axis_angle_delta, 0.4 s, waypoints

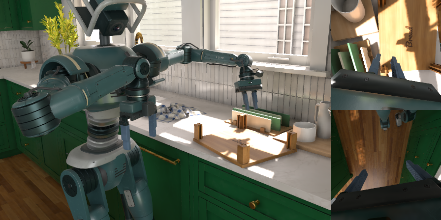R 306 -174 199, 0 0 -100, 0 100 0, 110. L 388 516 133, 27 -22 -94, -66 -75 -2, 30. Base. Camera 893 -890 545, -55 79 -27, 83 56 -4

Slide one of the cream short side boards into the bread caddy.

left position: 1.1 8.9 -1.9; rotation: -0.17 -0.26 0.95 27.7
base: 0.0 0.0 0.0
